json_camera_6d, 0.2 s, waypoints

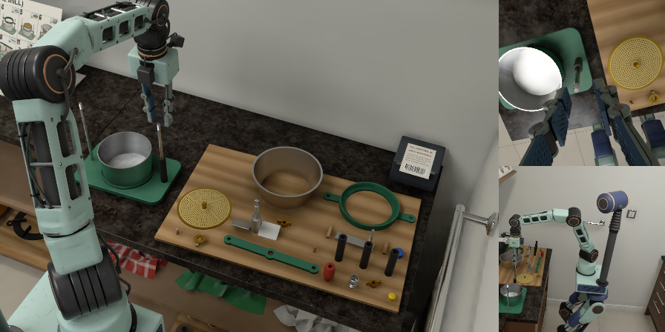R -213 -122 1451, -2 70 72, 94 26 -23, 30. Base. Camera 2013, 2 -71 -71
{"arm": {"position": [-0.213, -0.122, 1.451], "rotation": [0.344, -0.667, 0.661, 0.939, 0.259, -0.228], "gripper": 0.030}, "base": [0.000, 0.000, 0.000]}

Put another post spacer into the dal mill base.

{"arm": {"position": [-0.179, -0.172, 1.376], "rotation": [0.351, -0.655, 0.670, 0.936, 0.262, -0.234], "gripper": 0.030}, "base": [0.000, 0.000, 0.000]}
